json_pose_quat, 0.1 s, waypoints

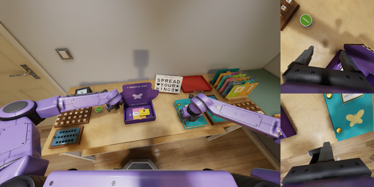R 390 -283 932, 8 0 -100, -1 -100 0, 0. L 498 188 903, 28 19 -94, 58 -82 1, 87. Base. Head 0 50. Camera 127 0 1503, 64 0 -77, 0 -100 0
{"right": {"position": [0.390, -0.283, 0.932], "rotation": [0.001, -0.999, 0.003, -0.041], "gripper": 0.000}, "left": {"position": [0.498, 0.188, 0.903], "rotation": [0.049, -0.939, -0.299, -0.164], "gripper": 0.087}, "base": [0.000, 0.000, 0.000], "head": [0.000, 0.874]}

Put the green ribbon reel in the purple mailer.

{"right": {"rotation": [0.000, -0.999, 0.001, -0.044]}, "left": {"position": [0.501, 0.231, 0.901], "rotation": [0.060, -0.924, -0.341, -0.162]}, "head": [-0.002, 0.874]}
